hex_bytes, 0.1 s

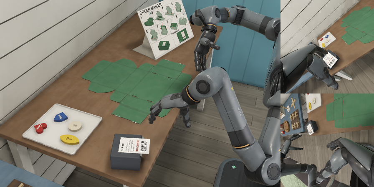R 279 602 1042, 18 14 -97, -48 88 3, 96, tips 17 -13 122, 29 106 123, 6 107 125, -18 107 121. L 110 681 760, 0 100 0, 92 0 -39, 96, tips 17 13 122, 29 -106 123, 6 -107 125, -18 -107 121. Base. Camera 1682, 0 60 80, 100 -1 0

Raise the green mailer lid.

8C87067D99A59CF98B000800800800800800800800800800800800800800800800800800800000800800800800800800800800800800800800800800800
